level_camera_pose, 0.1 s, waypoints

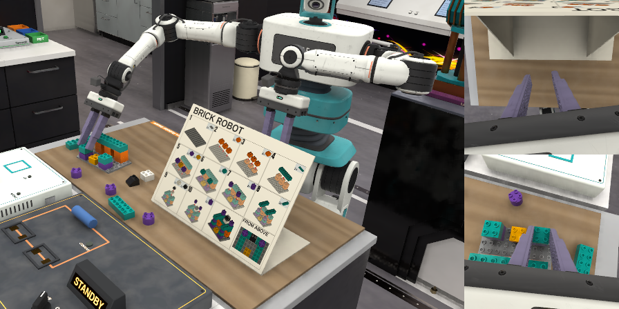R -429 686 1404, -35 82 -45, -79 0 61, 30. L 144 561 1167, -12 98 -17, -81 0 59, 41. Base. Camera 748, 3 44 90, 100 -6 0
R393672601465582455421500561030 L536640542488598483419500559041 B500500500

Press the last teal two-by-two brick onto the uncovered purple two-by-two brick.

R392675600466583456421500561015 L536640542488598483420500559041
